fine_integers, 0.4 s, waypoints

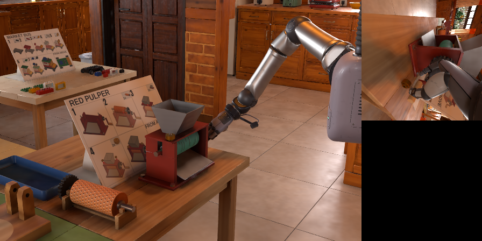R 503 -338 60, 58 -21 -79, 34 94 0, 24, tips 13 14 104, 13 65 105, 5 36 62, -9 34 56. Base. Camera 209 1218 656, 24 -92 -32, -97 -25 1
50310,-33756,5958,4280,24470,-1497,2402,1277,1403,10441,1271,6498,10494,546,3632,6240,-856,3370,5573,0,0,0

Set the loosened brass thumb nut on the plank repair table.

53110,-34665,1844,4177,24489,-1448,2420,1287,1371,10445,1275,6505,10492,547,3634,6251,-857,3450,5512,4,-24,-3
